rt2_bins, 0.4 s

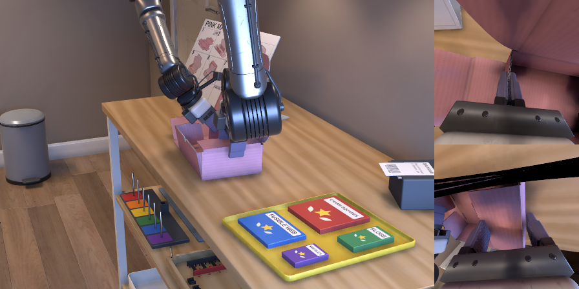R 194 112 83, 2 31 -95, -5 -95 -31, 69. L 232 316 63, 63 -3 -77, -5 -100 0, 2. Base. Camera -397 -1339 645, 34 88 -34, 93 -36 -1

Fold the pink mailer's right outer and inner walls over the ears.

0 128 132 129 129 129 128 67 128 128 128 128 128 128 255 128 128 128
